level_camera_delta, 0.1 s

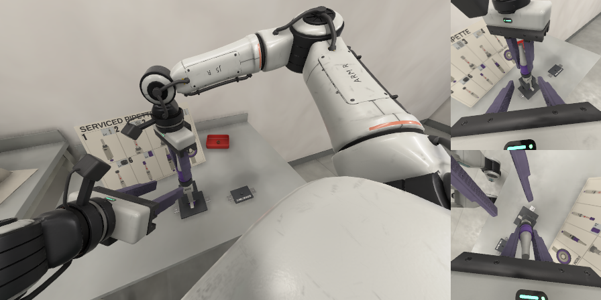R -129 357 307, 0 100 0, -70 0 72, 33. L -153 327 223, 20 64 74, 96 1 -26, 66. Base. Head -43 41. Camera 551, 0 66 75, 100 0 0

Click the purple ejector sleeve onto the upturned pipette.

R500500500500500500491 L500500500 B500500500 E501500
